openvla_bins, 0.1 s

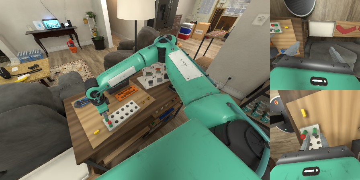R -183 141 553, 0 71 70, -59 -57 58, 36. L -472 115 212, 0 71 71, -89 33 -33, 110. Base. Head -28 45. Camera 598, 0 -71 -71

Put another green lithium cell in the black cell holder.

128 130 129 128 128 128 83 128 128 128 128 128 128 255 128 128 128 128 128
